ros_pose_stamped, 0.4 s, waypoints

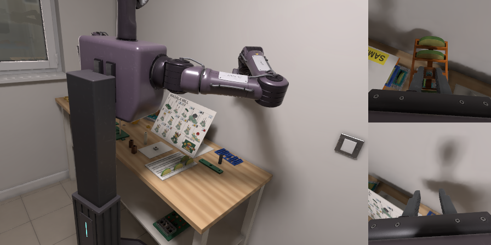R 618 -286 447, 75 23 -62, 30 -96 0, 37. L 741 372 302, 61 2 -79, 3 -100 0, 23. Base. Camera -587 -628 721, 80 44 -40, 52 -85 10
right_pose: {position: {x: 0.6180, y: -0.2861, z: 0.4472}, orientation: {x: -0.890, y: -0.134, z: -0.431, w: 0.065}}
right_gripper: {position: 0.0369}
left_pose: {position: {x: 0.7409, y: 0.3724, z: 0.3023}, orientation: {x: -0.946, y: -0.015, z: -0.324, w: 0.006}}
left_gripper: {position: 0.0228}
base: {forward: 0.0000, left: 0.0000, turn_left: 0.000}

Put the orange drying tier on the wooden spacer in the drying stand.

right_pose: {position: {x: 0.6172, y: -0.2866, z: 0.4478}, orientation: {x: -0.890, y: -0.134, z: -0.431, w: 0.066}}
left_pose: {position: {x: 0.7422, y: 0.3450, z: 0.2889}, orientation: {x: -0.946, y: -0.010, z: -0.324, w: 0.003}}
left_gripper: {position: 0.0172}
base: {forward: -0.0006, left: -0.0002, turn_left: -0.001}
